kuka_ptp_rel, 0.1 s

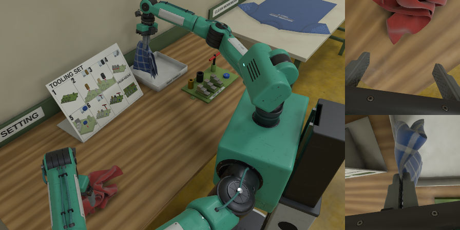R joints 98 43 -85 44 99 -97 18, 753 -477 211, 5 21 -98, -26 -94 -22, 3. L joints 107 65 -103 109 97 -90 -28, 539 368 145, 1 0 -100, -95 -32 -1, 100. Torso joints 563. Base. Camera 27 687 1023, 32 -65 -69, -90 -44 -1

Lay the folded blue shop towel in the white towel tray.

R: PTP_REL {A1 -1.66, A2 0.65, A3 0.51, A4 0.61, A5 0.12, A6 1.38, A7 -0.30}
R: GRIP(0.0)
